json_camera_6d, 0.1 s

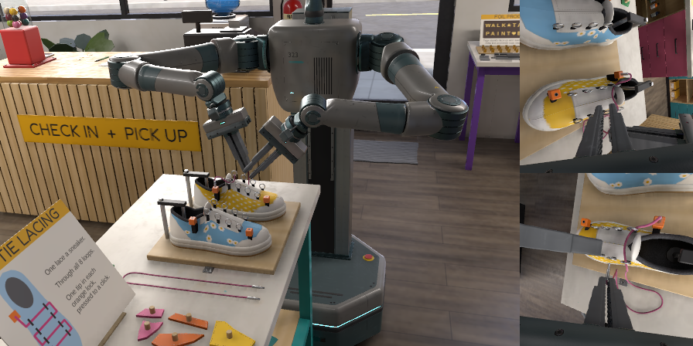R -39 -19 1482, 40 87 29, -89 28 37, 5. L -26 -5 1413, -63 60 50, -73 -67 -12, 12. Base. Camera 1574, -6 -90 -43
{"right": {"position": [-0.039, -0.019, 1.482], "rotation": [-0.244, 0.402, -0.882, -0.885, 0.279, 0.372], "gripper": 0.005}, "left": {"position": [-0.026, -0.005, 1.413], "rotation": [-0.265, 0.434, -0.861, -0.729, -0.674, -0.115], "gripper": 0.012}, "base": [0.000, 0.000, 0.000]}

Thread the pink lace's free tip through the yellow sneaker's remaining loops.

{"right": {"position": [-0.040, -0.014, 1.484], "rotation": [-0.242, 0.396, -0.886, -0.887, 0.280, 0.368], "gripper": 0.000}, "left": {"position": [-0.027, -0.002, 1.415], "rotation": [-0.265, 0.432, -0.862, -0.729, -0.674, -0.114], "gripper": 0.012}, "base": [0.000, 0.000, 0.000]}
